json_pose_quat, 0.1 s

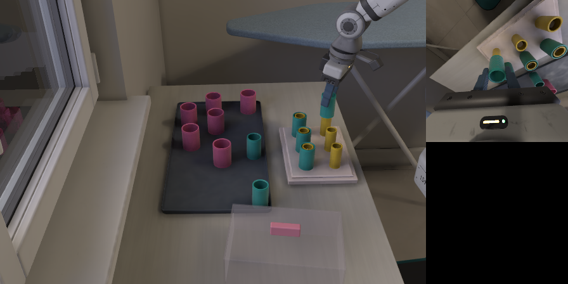R 369 -237 136, 14 -11 -98, 62 79 0, 36. Camera 796 889 821, -8 -82 -57, -99 13 -4
{"arm": {"position": [0.369, -0.237, 0.136], "rotation": [0.084, 0.325, 0.941, -0.029], "gripper": 0.036}}

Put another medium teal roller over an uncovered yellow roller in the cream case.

{"arm": {"position": [0.369, -0.237, 0.110], "gripper": 0.032}}
